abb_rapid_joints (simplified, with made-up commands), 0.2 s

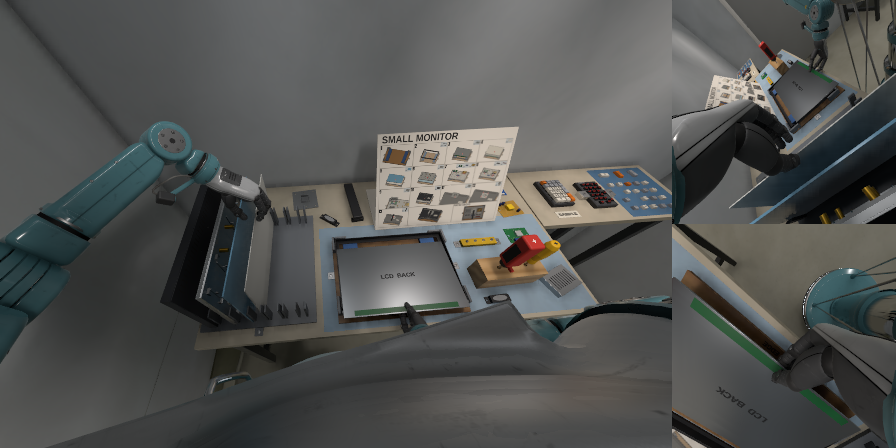R joints 4 51 -79 114 -19 -69 -77, 223 -266 35, 89 -19 -42, -41 8 -91, 0, tips 15 41 124, 21 54 126, 3 54 125. L joints 65 23 -65 70 93 -77 -63, 491 87 255, 1 5 -100, 18 98 5, 20, tips 15 -29 124, 21 -64 125, 5 -64 126. Torso joints 476. Base. Head -16 54. Camera 94 -19 715, 56 -16 -81, -27 -96 0
T_ROB_R: MoveAbsJ [3.5,50.6,-79.2,114.3,-19.3,-68.5,-77.3], v10, fine, tool0;
T_ROB_R: g_MoveTo 0.0;
T_ROB_R: Set_thumb [14.8,40.6,124.2];
T_ROB_R: Set_index [20.9,53.9,126.5];
T_ROB_R: Set_middle [3.1,54.3,125.2];
T_ROB_L: MoveAbsJ [65.1,23.4,-64.6,69.6,92.5,-77.3,-63.3], v10, fine, tool0;
T_ROB_L: g_MoveTo 20.3;
T_ROB_L: Set_thumb [15.4,-29.1,124.5];
T_ROB_L: Set_index [21.3,-64.4,125.3];
T_ROB_L: Set_middle [4.5,-64.4,125.6];
Set_torso [476.2];
Set_base [0.0,0.0,0.0];
Set_head [-15.6,54.5];

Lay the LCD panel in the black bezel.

T_ROB_R: MoveAbsJ [3.6,50.6,-79.2,114.3,-18.7,-68.4,-77.5], v10, fine, tool0;
T_ROB_R: g_MoveTo 0.5;
T_ROB_R: Set_thumb [14.8,40.2,124.1];
T_ROB_R: Set_index [20.9,54.3,125.9];
T_ROB_R: Set_middle [3.0,55.7,125.2];
T_ROB_L: g_MoveTo 20.4;
T_ROB_L: Set_thumb [15.3,-29.1,124.5];
T_ROB_L: Set_index [21.2,-64.6,125.9];
